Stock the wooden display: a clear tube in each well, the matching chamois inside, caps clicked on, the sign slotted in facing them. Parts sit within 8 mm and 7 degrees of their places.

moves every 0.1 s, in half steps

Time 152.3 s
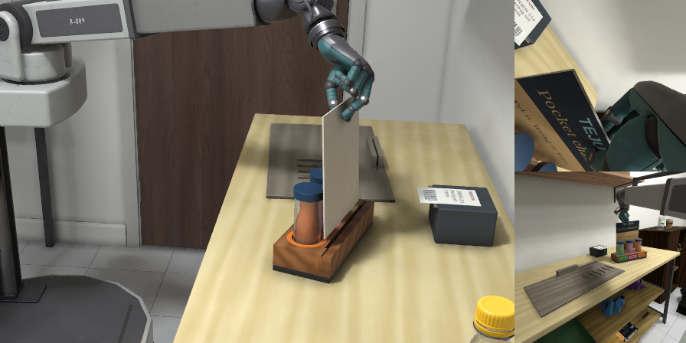C522 R540603568475583449591501458003t515537621i522555621m505555622r492528565l483531556e504563615

R462480518500500500500t500490500i501511502m500511501r500501506
R476498511t500489500i501513501m501513500l500500507
R489504506t500488500i501512500m501512500l500501509
Rt500489500i501511500m501512500r499502507l500501509
Ri501509499
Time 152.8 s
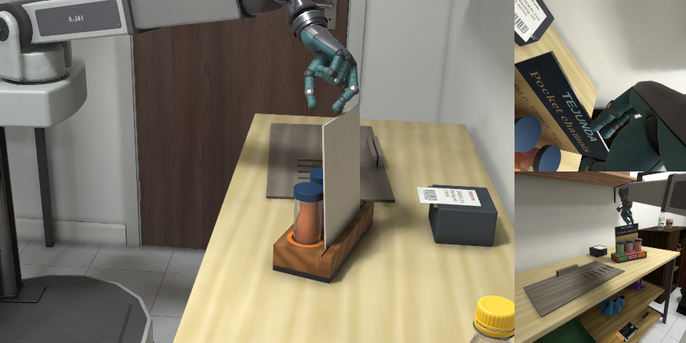C522 R534601571476583449591501458036t514522622i523572623m506573623r492530573l482531566e498561617

Rr500501503
Rm500502500r500501502l500501502
Ri500501500l500501502
hold
Rt501501500i500499500m500499500
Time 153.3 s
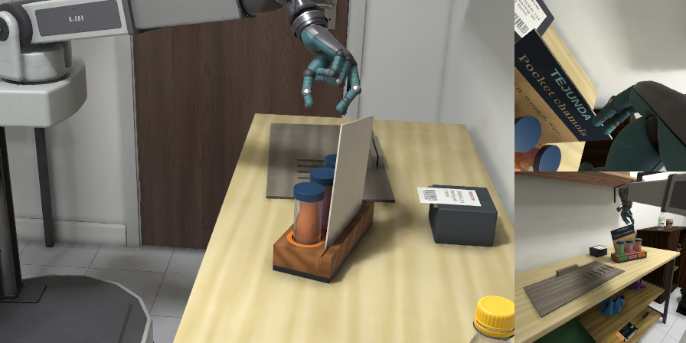C522 R534601571475583449591501458045t514517621i524578623m506578623r491532578l481532570e498561617

R508492504t501505500i500496500m500496500
R518480509498500501500i500495500m500495500
R540478518492500503500m500495500
R564486526487498507500t500503500i500497500
R573502527486498507500i499500500l501500500
